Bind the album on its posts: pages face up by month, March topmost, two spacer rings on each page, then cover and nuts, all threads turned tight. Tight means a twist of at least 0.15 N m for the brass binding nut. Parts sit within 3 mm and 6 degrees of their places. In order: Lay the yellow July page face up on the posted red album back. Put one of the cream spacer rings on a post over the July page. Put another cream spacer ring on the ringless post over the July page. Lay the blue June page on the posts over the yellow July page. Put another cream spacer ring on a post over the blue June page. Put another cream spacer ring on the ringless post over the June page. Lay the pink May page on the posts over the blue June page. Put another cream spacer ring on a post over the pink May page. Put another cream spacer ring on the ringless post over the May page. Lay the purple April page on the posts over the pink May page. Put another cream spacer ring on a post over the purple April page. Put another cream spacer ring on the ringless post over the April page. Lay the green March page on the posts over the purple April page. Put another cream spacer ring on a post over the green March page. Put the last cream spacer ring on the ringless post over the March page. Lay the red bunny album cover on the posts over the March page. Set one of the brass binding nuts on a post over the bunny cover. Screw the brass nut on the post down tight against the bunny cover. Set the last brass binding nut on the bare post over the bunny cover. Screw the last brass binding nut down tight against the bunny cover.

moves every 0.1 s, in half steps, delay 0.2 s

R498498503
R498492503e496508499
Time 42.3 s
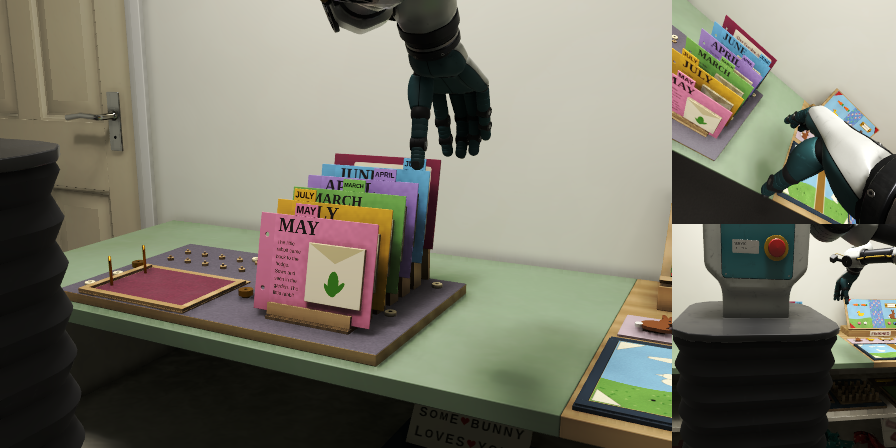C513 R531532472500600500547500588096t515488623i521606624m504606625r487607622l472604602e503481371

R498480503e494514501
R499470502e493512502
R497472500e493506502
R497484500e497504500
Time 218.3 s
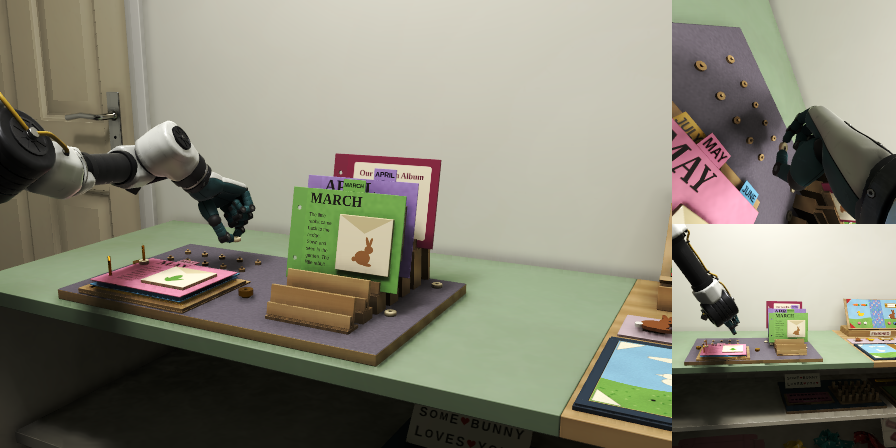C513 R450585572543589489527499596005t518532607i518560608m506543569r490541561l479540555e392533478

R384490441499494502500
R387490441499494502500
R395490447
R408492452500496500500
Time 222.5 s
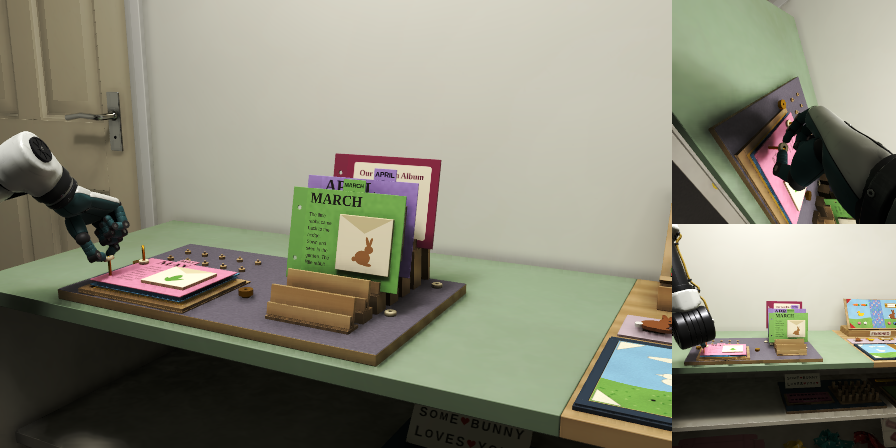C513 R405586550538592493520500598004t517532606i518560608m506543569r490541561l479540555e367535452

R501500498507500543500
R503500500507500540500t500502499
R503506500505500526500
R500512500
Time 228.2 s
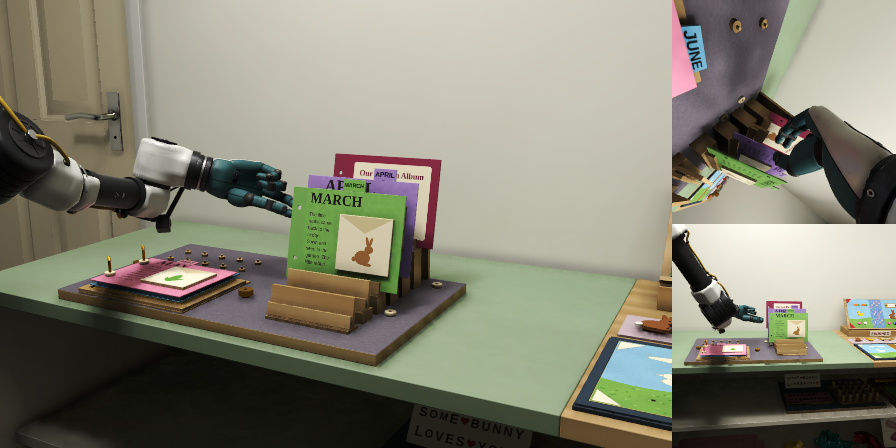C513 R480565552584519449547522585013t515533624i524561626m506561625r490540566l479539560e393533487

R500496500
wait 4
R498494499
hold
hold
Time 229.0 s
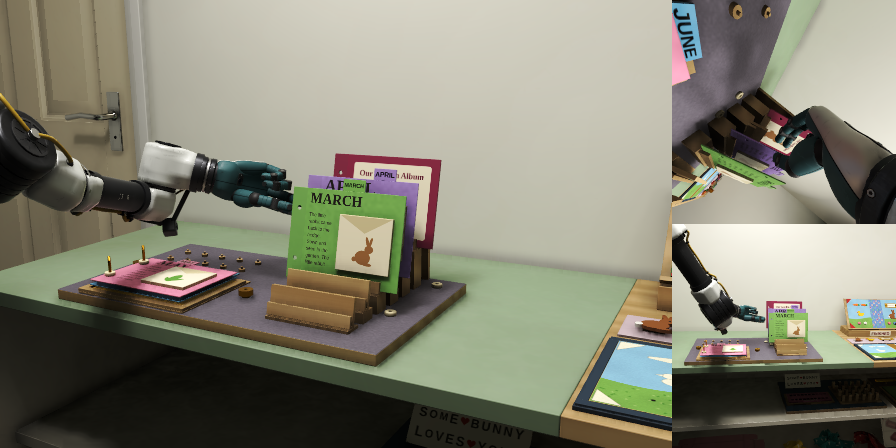C513 R481565552584517449548521585014t515532624i523561625m506561625r490540566l479539560e394533488

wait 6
R502498497
R508498493501500498500
R517500488
R522502484
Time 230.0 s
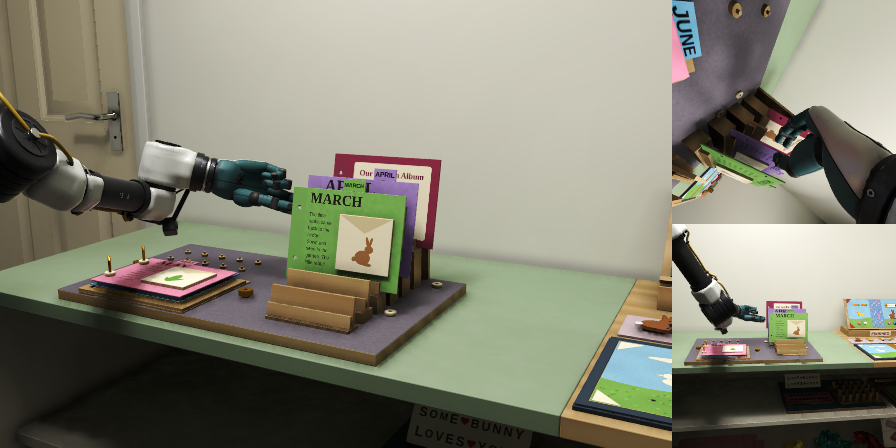C513 R482564551584517449548521585014t515532624i523561625m506561625r490540566l479539560e394533487

R526504482
R525504484
R520500487
R510498493
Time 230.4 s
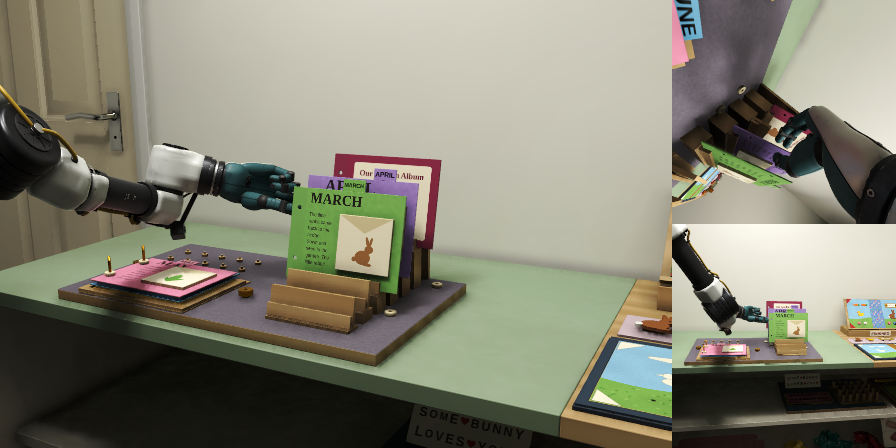C513 R486566548584517449548521585014t515532624i523561625m506561625r490540566l479539560e396531486

R502498497
hold
hold
Rt500505500i500495500m500495500
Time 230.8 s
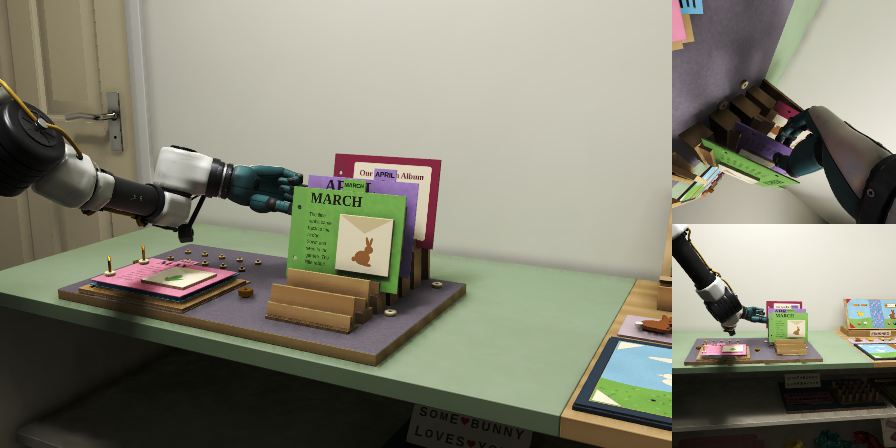C513 R489566547584517449548521585014t515532624i523561625m506561625r490540566l479539560e397530486

hold
Ri500495500m500495500
Rt500504500i500494500m500495500
Rt500504500i500494500m500495500
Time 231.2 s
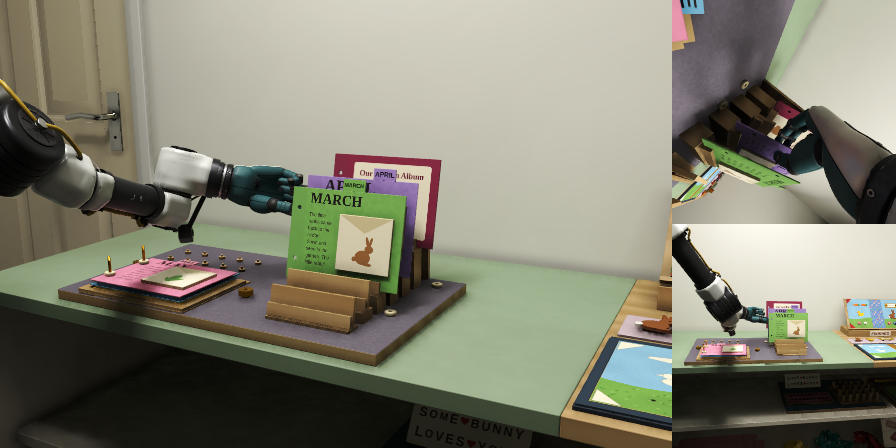C513 R489566547584517449548521585005t515537624i524557626m506557625r490540566l479539560e397530486

Rt500504500m500495500
Rt500501500i500498499m500499499
Rt501510496i498494497m500495497r500500499l500500499
Rt502520491i497489495m499491494r500500497l500500497
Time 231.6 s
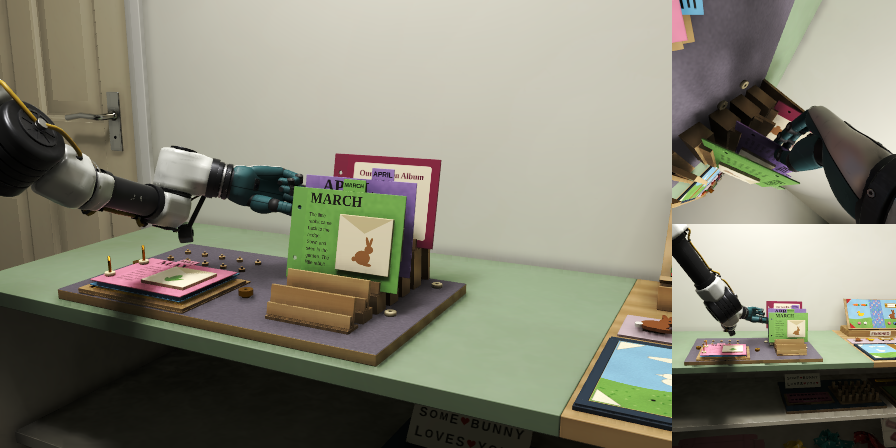C513 R489566547584517449548521585000t515538625i524553626m506553626r490540566l479539560e397531486

Rt503527487i496486494m499488493l501500497
Rt503525488r500500497
Ri497486494r500500497l501501498
Rl501500498
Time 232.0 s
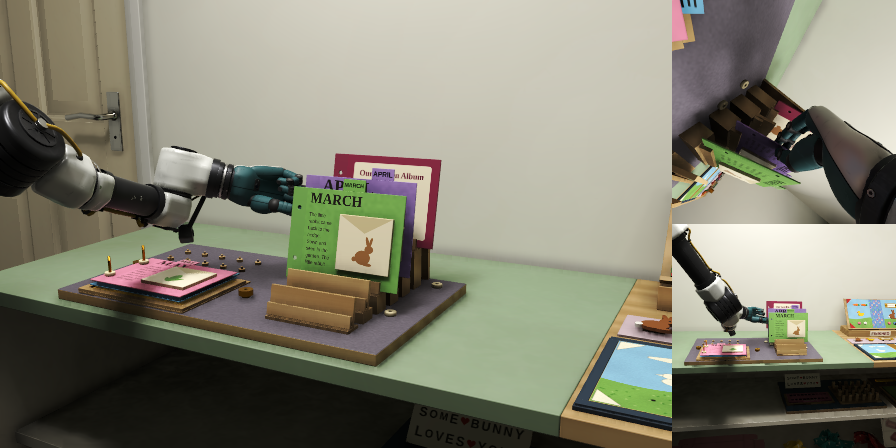C513 R489566547584517449548521585000t515541624i523552625m508552624r490540563l479539557e397530486

Rr500500497l500500498
Rr500500497l500500498
hold
Rr500501497l500501498
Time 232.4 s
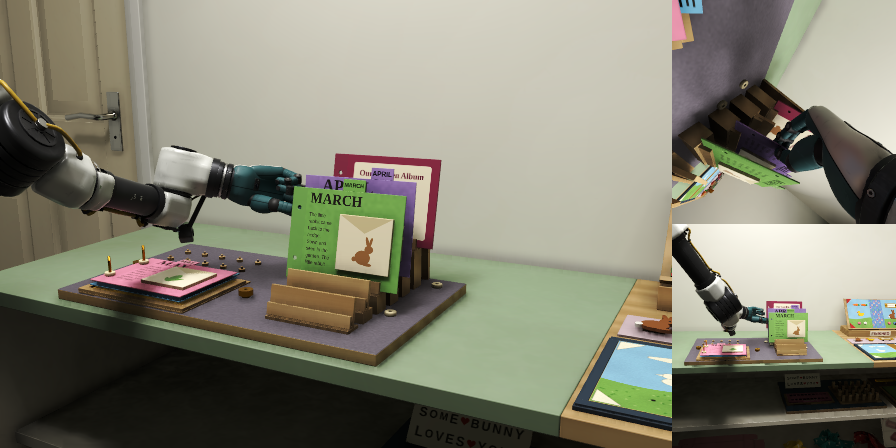C513 R489566547584517449548521585000t516540624i525552625m509552624r490540559l479540554e397530486

hold
R498496499
R497492500r500501499l500501499
R498482503
R498472506
R487464513t503525488r499501499l500501499
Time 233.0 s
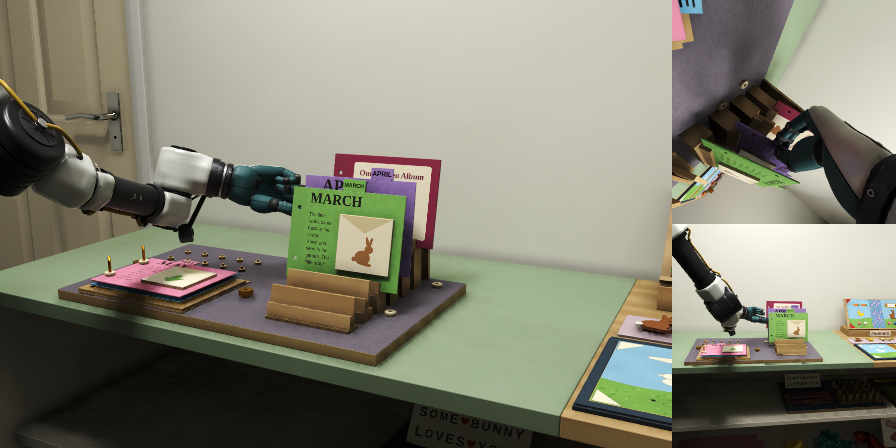C513 R489565547584517449548521585000t516541624i525552626m509552624r490541557l478541552e397530486

R471464521
R449466534498500499500
R432466546
R420468552
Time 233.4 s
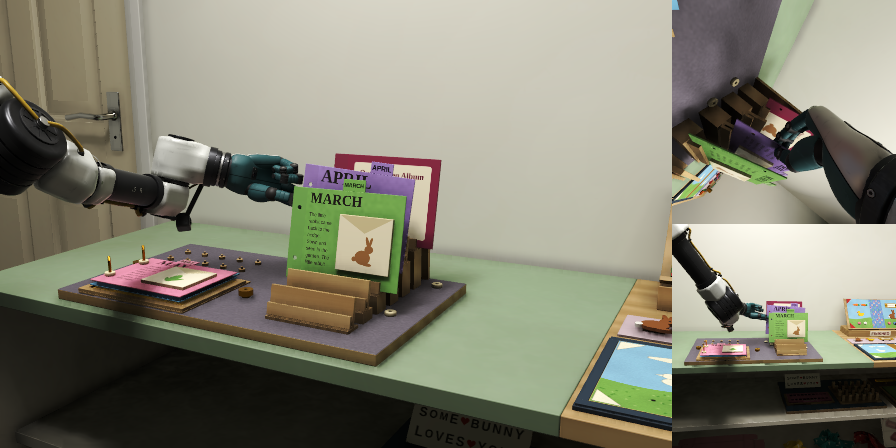C513 R486560550584517449548521585000t516541624i525552625m509552625r490542556l478542551e397531486

R413470554
R410474555
R407478555m496487493r500501500
R405482555
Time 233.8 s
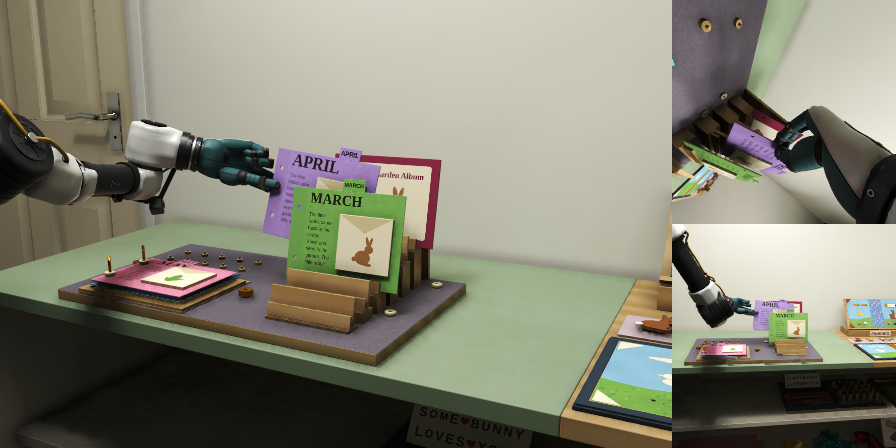C513 R471555560584517449548521585000t516541624i525551625m509552625r490542556l478542551e388537493

R400488555497500500500
R406492547492500504500
R413500534483498509500
R425506518472498517500
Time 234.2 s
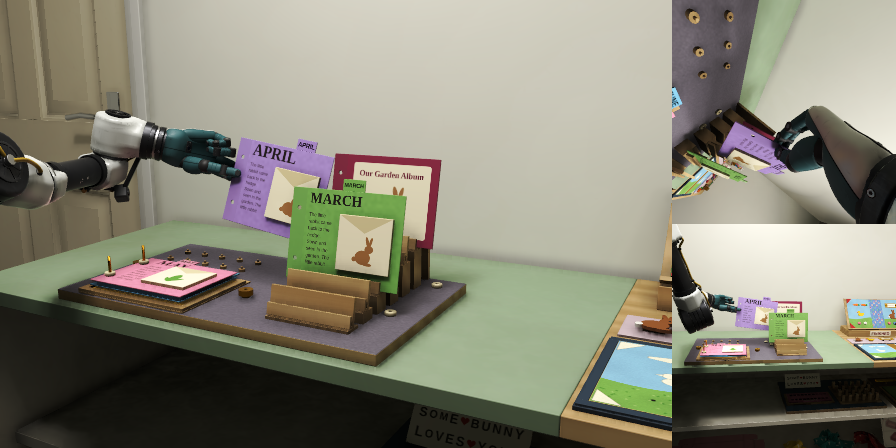C513 R453552570584517449548522585000t516541624i525551625m509552625r490543556l478542551e374542502

R438514503460498522500
R444518490451498528500
R449522484446498531500
R451522482446496531500
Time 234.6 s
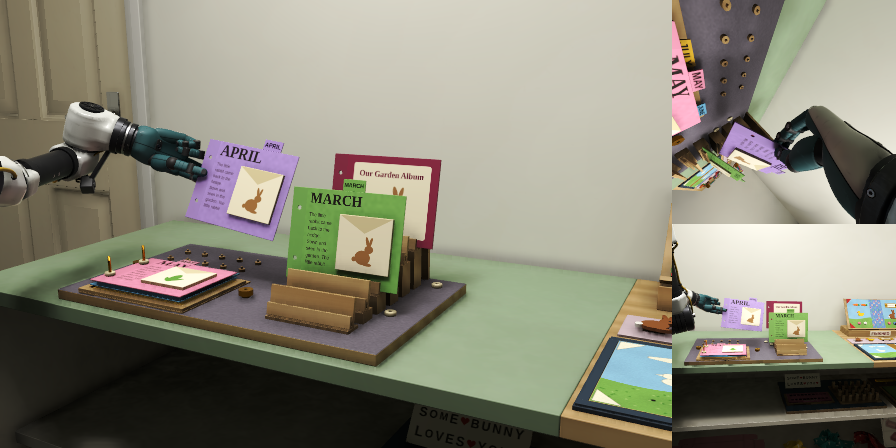C513 R439554573583516446543544579000t516541624i525551625m509552625r490543556l478542551e364543509

R450526480446496531500
R446532479446498531500
R441538478446498531500
R438548475444498533500t505525488i495488495m496486492
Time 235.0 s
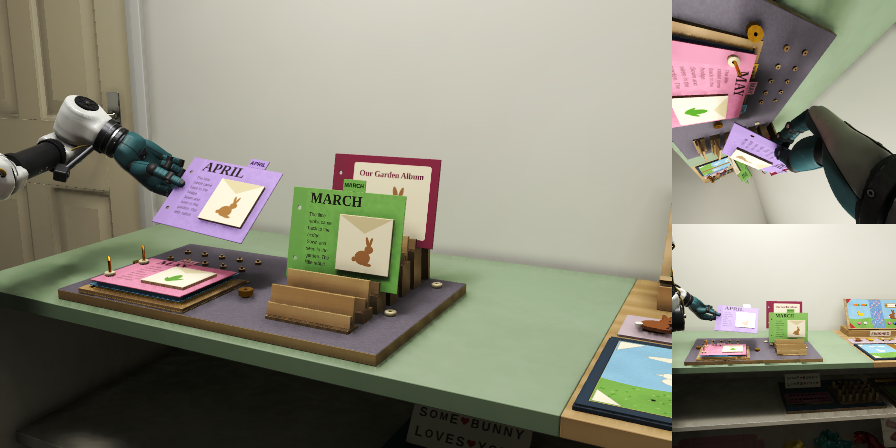C513 R430560570581513443528577558000t516541624i525551625m509552625r490543556l478542551e359542514

R434554475444496533500
R433558472446498531500
R435562473450498530500i497487494m497488493
R449554478461498521500
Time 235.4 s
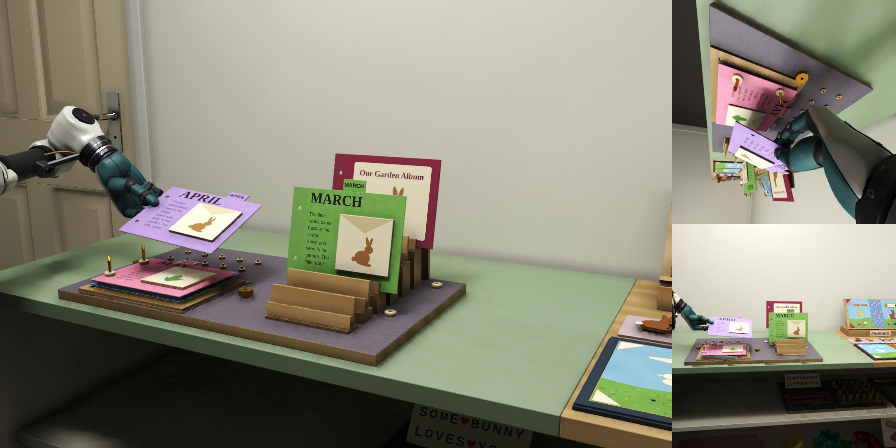C513 R418569565580509441508596525000t517540624i523552626m508551625r490543556l478542551e353541518

R470544487479498511500
R488528493492500504500
hold
hold
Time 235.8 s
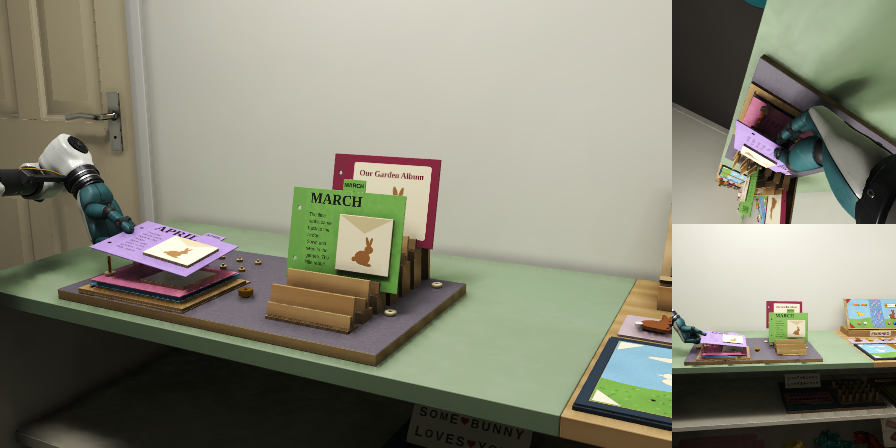C513 R409580562580506440495600503000t517540624i525552625m508551624r490543556l478542551e350541521

hold
hold
Rt503526488m497489494l501498502
hold
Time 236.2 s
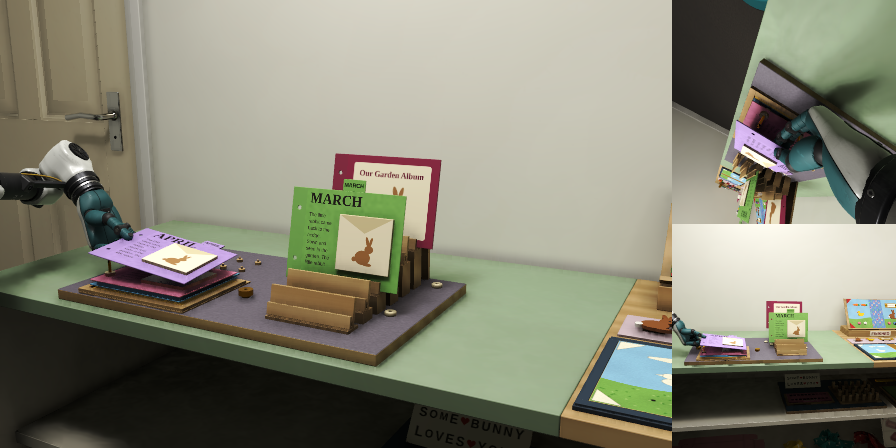C513 R410581562580506440495600503000t517540624i525552625m508551624r490543556l478542551e350541521

Rm499489494
Rm503489494l502498502
hold
Rm500490494
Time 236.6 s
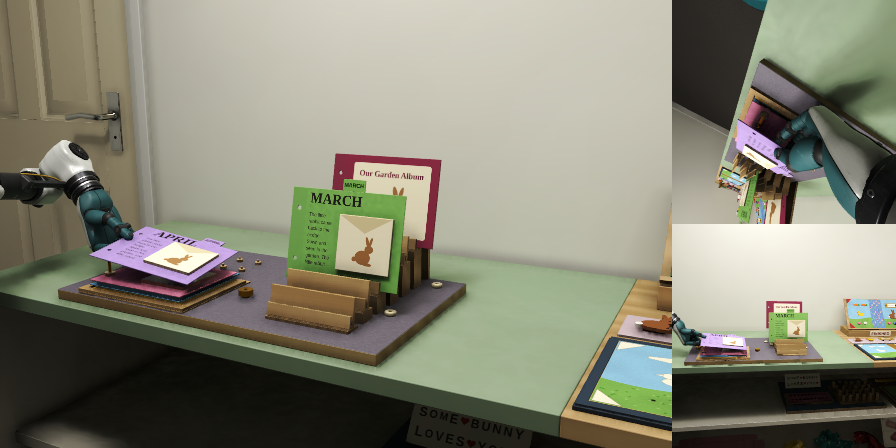C513 R410581562580506440495600503000t517540624i525552626m504551624r490543556l478540552e350541521

hold
hold
hold
R499498502497500500500
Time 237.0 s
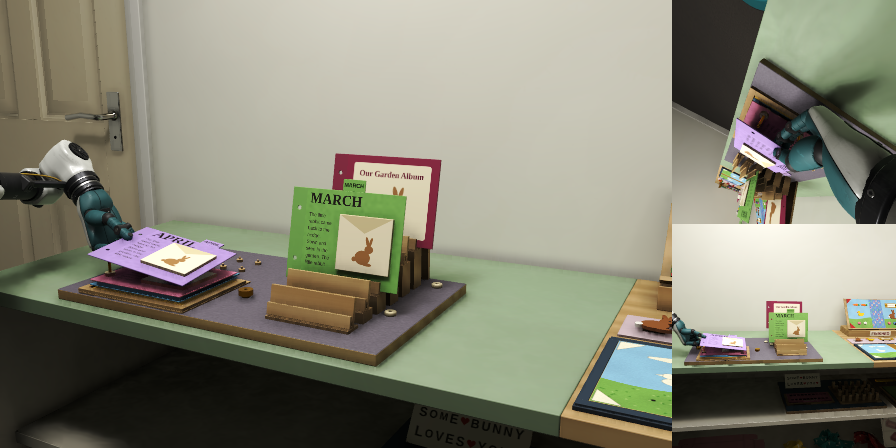C513 R410581561580506440495600503000t518540624i525552625m508551624r490543556l479539554e350541521

R499502502494502501500
R500506503490504503500
R500510503486506505500
R499510502486504505500
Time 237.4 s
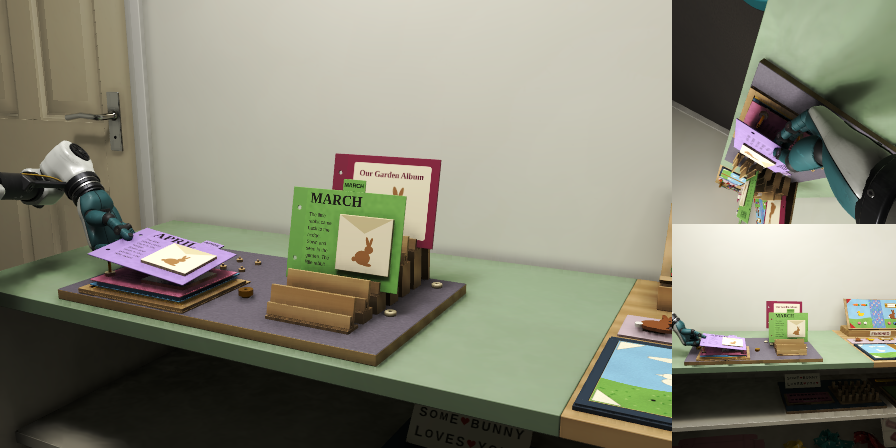C513 R410581562579505439494600501000t518540624i525552625m508551624r490543556l479539554e351540523

R497508500490504503500
R498504499496502502500
hold
hold
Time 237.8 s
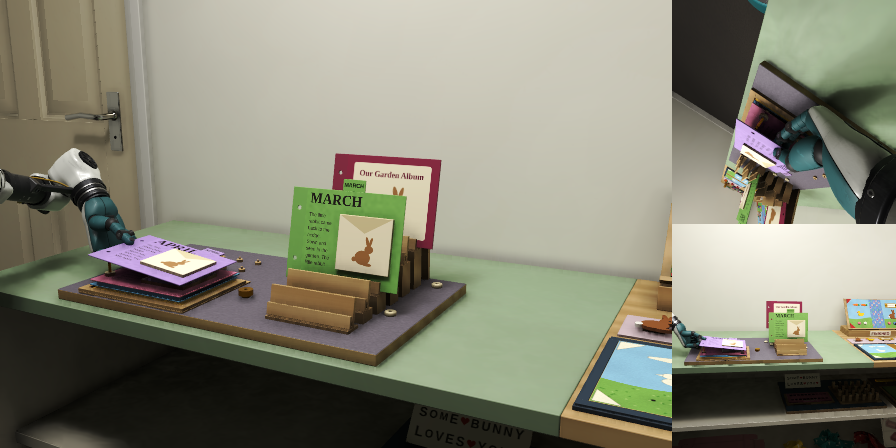C513 R410583562577502436491599493000t518540624i525552625m508551624r490543556l479539554e353537527

hold
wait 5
R496498499
R496500499
R496502499
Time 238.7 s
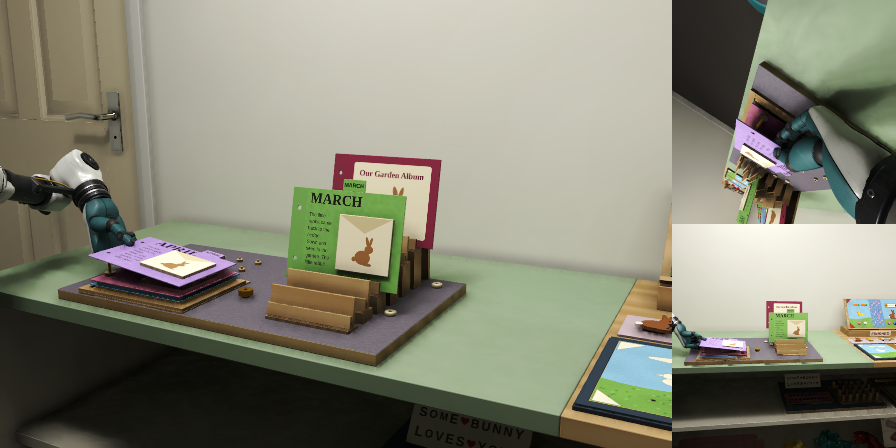C513 R410584562577503436491599493000t518540624i525552625m508551624r490543556l479539554e353538527

R497502500
R498502499
hold
R498500499505500504500
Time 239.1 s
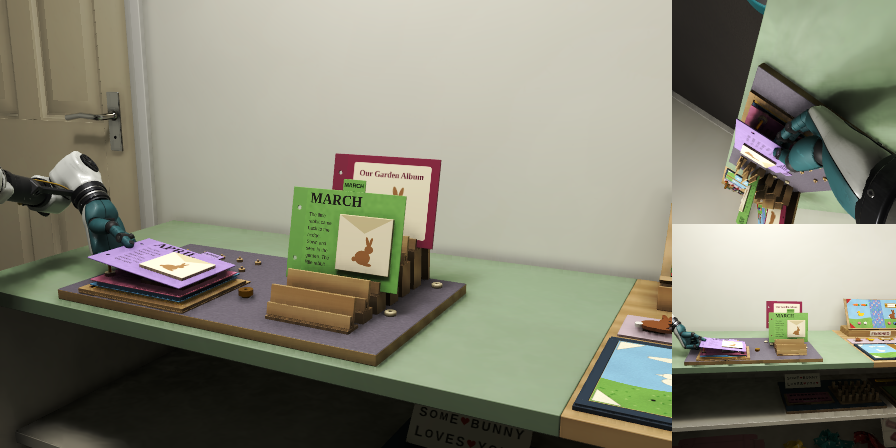C513 R410585562577503436491599493000t518540624i525552625m508550624r490543556l479539554e353537528

R497498500510500510500
R498496499517502518500
R498494499521502526500
R498494499524502528500
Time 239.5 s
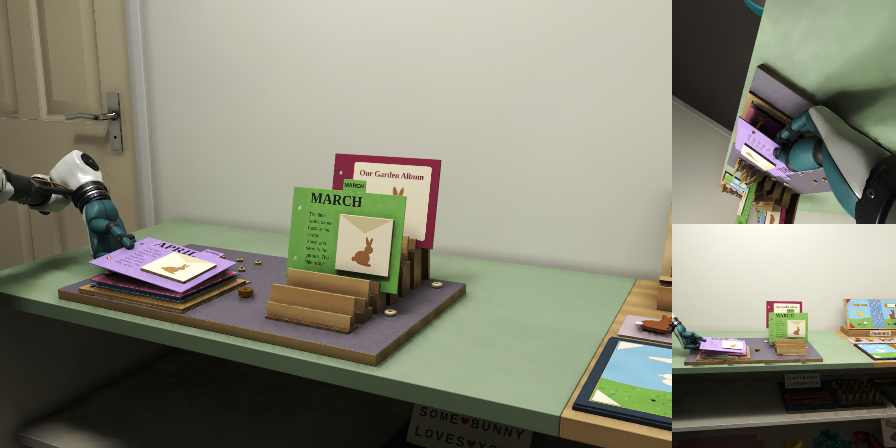C513 R410585562577509437487599497000t518540624i525552626m508550624r490543556l479539554e353538525

R500494497524500528500
R500494497524500528500
R500496497523500530500
R500496497519502525500
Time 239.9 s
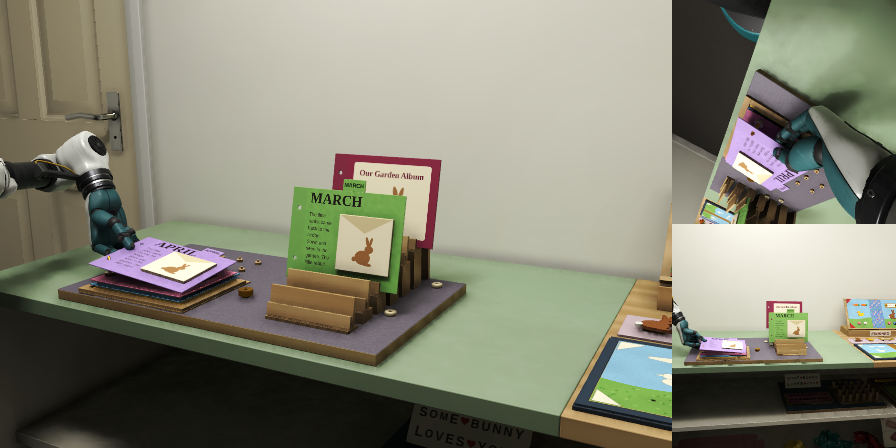C513 R410585562573531439470594513000t518540624i525552625m508550624r490543556l479539554e356541519

R498498499515502519500
R498500499512502514500
R498500499507500510500
Rl500499501
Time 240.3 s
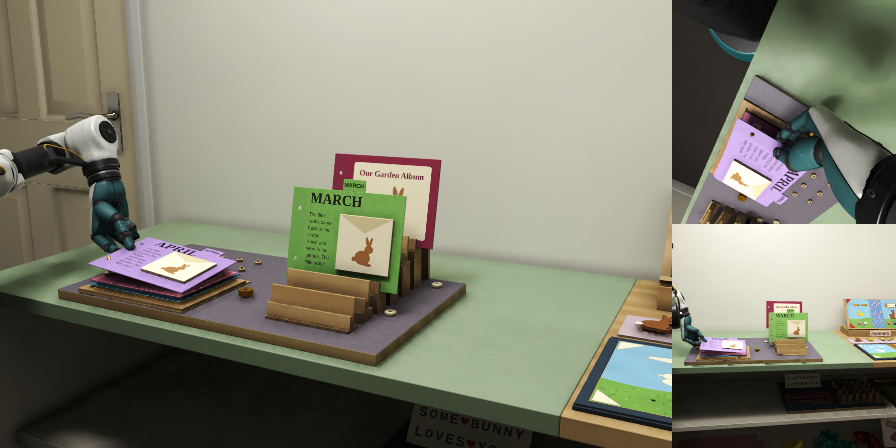C513 R410585562566549444456587524000t518540624i525552626m508550624r490543556l479539554e360542515

hold
hold
R498502499498500499500t501520491
R498502499495500494500
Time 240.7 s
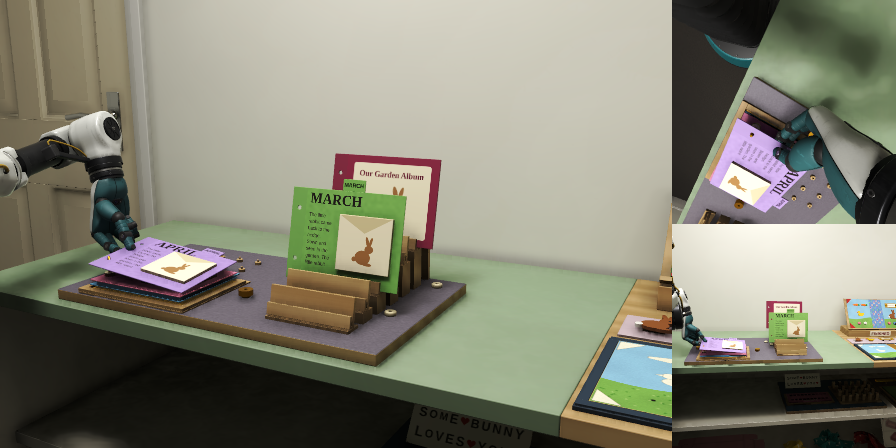C513 R410584562565552445454585526000t518540624i525552626m508550624r490543556l479538554e361542515

R497502500488500486500t501520492
R497502500483500479500
R497500500478500476500
R496498502478498476500
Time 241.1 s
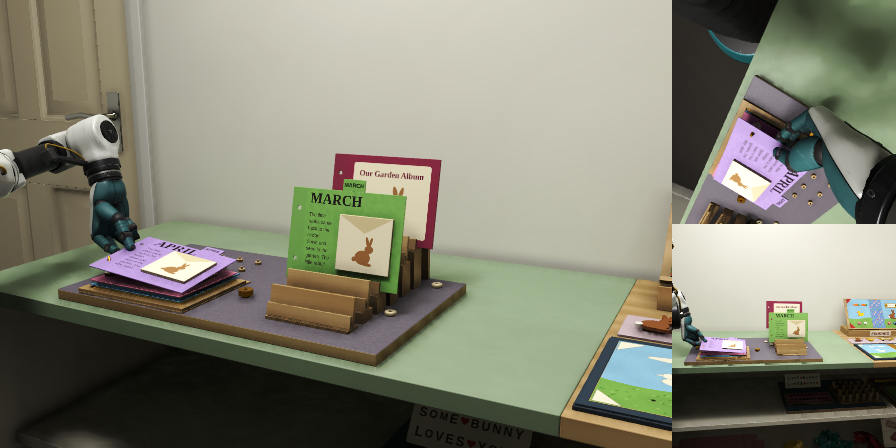C513 R410585562569543442461590520000t518540624i525552626m508550624r490543556l479538554e358541517

R496496502478498473500
R494498501479498474500
R497498500481498475500
R498498499483498479500
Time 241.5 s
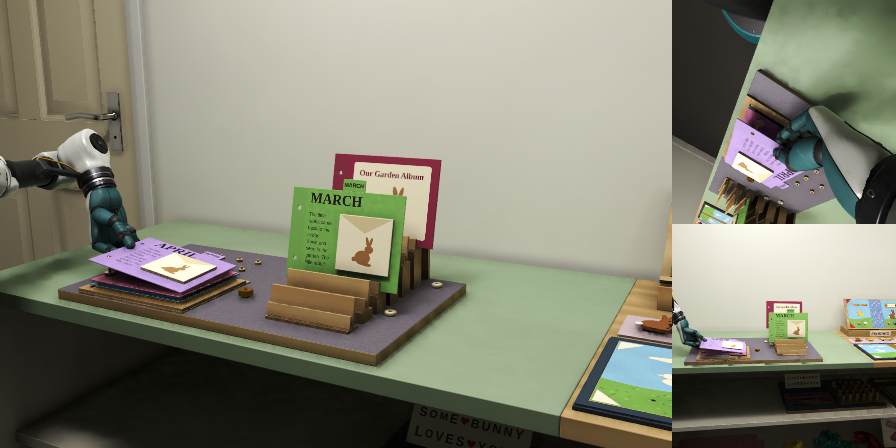C513 R410584562575522437476597506000t518539624i525552625m508550624r490543556l479538554e354540523

R498496499486498482500
R498498499488500486500
R497496500493500490500
R498496499495500494500
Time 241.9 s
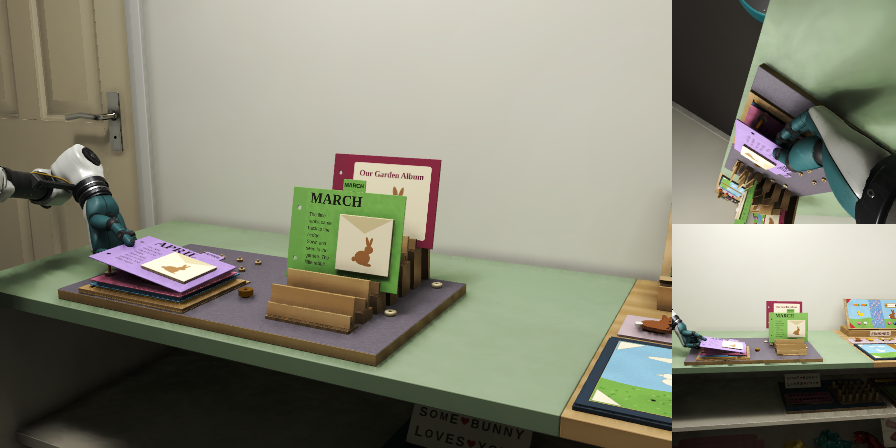C513 R410584562577506437488599495000t518539624i525551625m508550624r490543556l479538554e353538526

hold
hold
hold
hold
